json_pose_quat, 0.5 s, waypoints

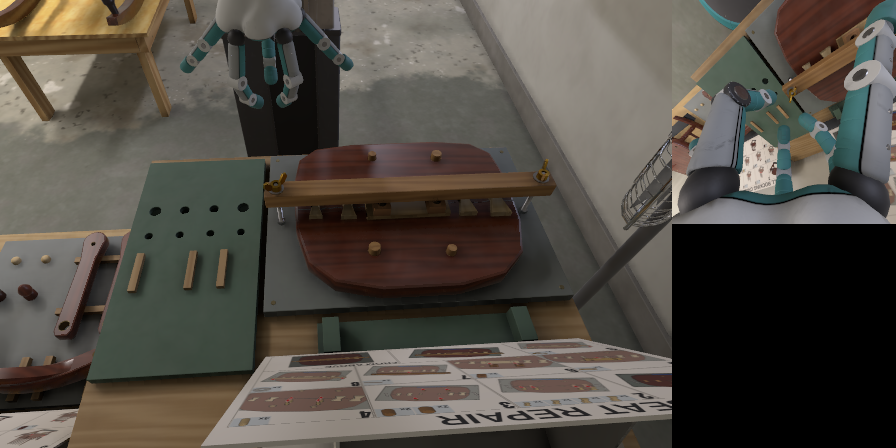R 456 13 1098, 1 0 -100, 100 1 1, 40, tips 0 -28 147, 107 -35 134, 16 22 147, -17 23 146, -113 -36 129. Base. Camera 958 70 1435, -61 4 -79, 6 100 1
{"arm": {"position": [0.456, 0.013, 1.098], "rotation": [0.002, 0.702, 0.712, 0.002], "gripper": 0.040, "thumb": [0.000, -0.028, 0.147], "index": [0.107, -0.035, 0.134], "middle": [0.016, 0.022, 0.147], "ring": [-0.017, 0.023, 0.146], "little": [-0.113, -0.036, 0.129]}, "base": [0.000, 0.000, 0.000]}

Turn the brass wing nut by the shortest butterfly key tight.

{"arm": {"position": [0.453, 0.014, 1.101], "rotation": [0.000, 0.702, 0.712, 0.001], "gripper": 0.041, "thumb": [0.000, -0.029, 0.146], "index": [0.110, -0.036, 0.132], "ring": [-0.017, 0.023, 0.147]}, "base": [0.000, 0.001, 0.001]}
